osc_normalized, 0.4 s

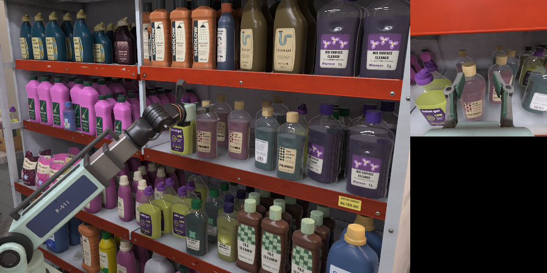R 622 -262 1300, 100 -1 0, -1 -100 0, 57. Base. Camera -413 -1030 1530, 78 57 -25, 59 -81 0

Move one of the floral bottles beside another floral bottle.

[0.018, 0.081, 0.004, 0.002, -0.001, 0.005, -0.18, 0.000, 0.000, 0.000]
